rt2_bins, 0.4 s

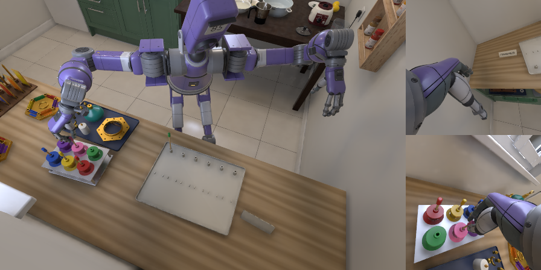R 343 -555 179, 0 0 -100, 46 -89 0, 4, tips 15 35 125, 24 56 126, 7 52 126, -10 40 63. L 412 440 353, 0 0 -100, -100 0 0, 96, tips 15 12 123, 21 -106 124, 4 -106 125, -13 -107 122. Base. Camera 904 -128 944, -55 13 -83, 15 99 5

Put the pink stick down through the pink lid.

0 128 128 125 128 128 128 255 128 128 128 128 128 128 128 129 128 128 128 127 128 128 128 128 128 128 0 128 128 128 128 128 128 128 128 128 128 128 128 128 128 128
